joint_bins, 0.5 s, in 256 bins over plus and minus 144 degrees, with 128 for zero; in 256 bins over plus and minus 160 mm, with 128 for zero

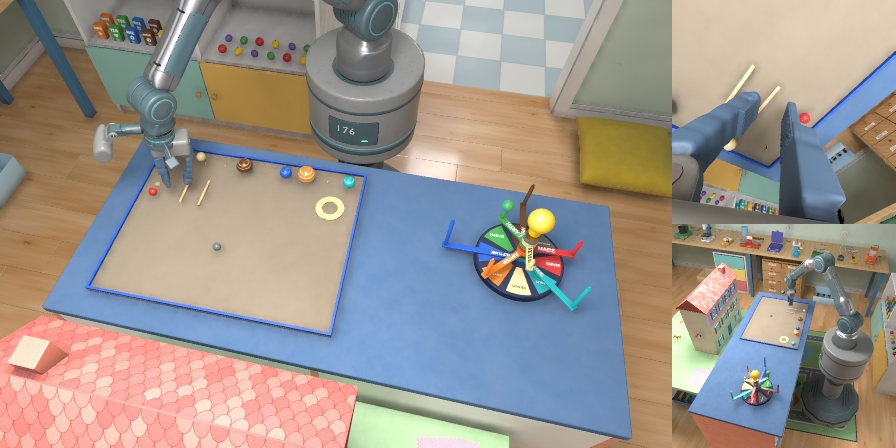R joints 37 40 95 -7 37 122, 510 -384 84, 6 -13 -99, 43 -89 14, 31. Torso joints 120. Base. Camera 1154 190 1009, -54 -14 -83, -22 97 -1

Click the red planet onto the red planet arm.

132 135 118 128 130 128 78 128 128 128 128
